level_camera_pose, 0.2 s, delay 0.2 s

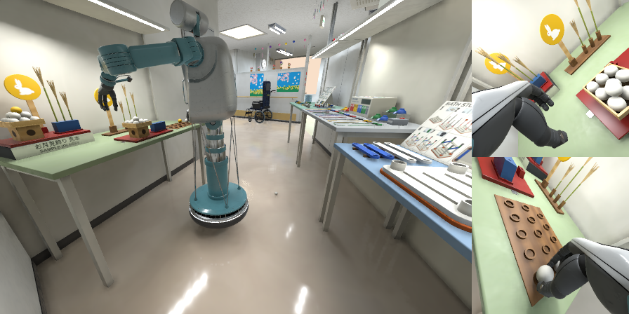R -430 262 1659, 0 100 0, -99 0 -17, 19, tips 15 23 125, 16 71 126, 6 43 74. L -685 83 966, 0 100 1, 93 0 -36, 56, tips 15 -11 124, 21 -82 125, 4 -82 125. Base. Camera 1036, -1 37 93, 100 1 0
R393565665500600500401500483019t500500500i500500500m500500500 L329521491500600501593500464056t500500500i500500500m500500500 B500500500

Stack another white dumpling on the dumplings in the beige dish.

R392562664500600500401500483003t501512498i501489498m500500495 Lt500501500
